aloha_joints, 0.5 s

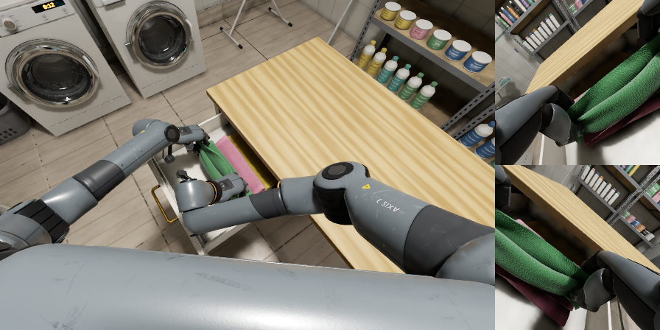R joints 50 -3 -104 71 32 -100 153, 399 80 755, 5 -6 -100, 64 -77 8, 7, tips 18 39 121, 25 62 124, 6 63 125, -13 57 121. L joints 15 40 -36 82 68 -38 -39, 554 217 752, 6 -6 -100, -65 76 -8, 7, tips 16 -39 122, 25 -61 125, 6 -63 125, -13 -56 122. Torso joints 747. Base. Head 5 62. Camera 115 6 1483, 47 4 -88, 9 -100 0
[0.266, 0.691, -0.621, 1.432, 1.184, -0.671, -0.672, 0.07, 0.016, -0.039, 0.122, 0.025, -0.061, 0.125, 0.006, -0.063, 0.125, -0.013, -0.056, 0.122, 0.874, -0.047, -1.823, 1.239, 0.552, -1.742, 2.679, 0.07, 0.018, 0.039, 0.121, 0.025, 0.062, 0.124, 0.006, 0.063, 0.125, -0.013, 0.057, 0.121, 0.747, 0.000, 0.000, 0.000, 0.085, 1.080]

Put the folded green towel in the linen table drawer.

[0.273, 0.705, -0.675, 1.396, 1.080, -0.743, -0.585, 0.00, 0.021, -0.063, 0.111, 0.024, -0.043, 0.118, 0.006, -0.053, 0.121, -0.013, -0.055, 0.121, 0.800, -0.079, -1.785, 1.178, 0.542, -1.604, 2.650, 0.00, 0.021, 0.061, 0.111, 0.024, 0.047, 0.119, 0.006, 0.053, 0.120, -0.014, 0.057, 0.121, 0.747, 0.000, 0.000, 0.001, 0.083, 1.079]
